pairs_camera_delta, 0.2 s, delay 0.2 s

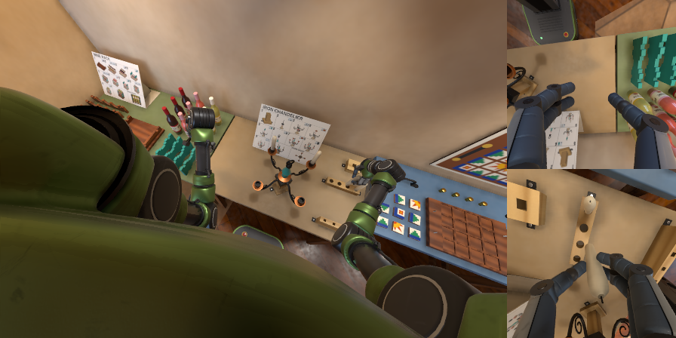R 541 52 901, -1 47 88, -3 88 -47, 12, tips 0 -14 145, 12 16 147, -12 15 146. L -230 -109 801, 3 44 90, -83 -49 27, 48, tips 0 33 146, 12 -32 147, -12 -32 146. Base. Camera 1828, 0 -42 -91

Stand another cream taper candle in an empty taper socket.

R: position x=-104 y=-10 z=-64 rotation rx=-0.4 ry=-8.2 rz=-18.3 grip=-12 thumb thumb_x=+0 thumb_y=+13 thumb_z=-5 index index_x=+0 index_y=-12 index_z=-5 middle middle_x=+0 middle_y=-10 middle_z=-4 | L: position x=+0 y=+0 z=+0 rotation rx=+0.1 ry=+0.1 rz=+0.0 grip=+1 thumb thumb_x=+0 thumb_y=+0 thumb_z=+0 index index_x=+0 index_y=+0 index_z=+0 middle middle_x=+0 middle_y=-1 middle_z=+0 | base forward=+0 left=+0 turn_left=+0.0
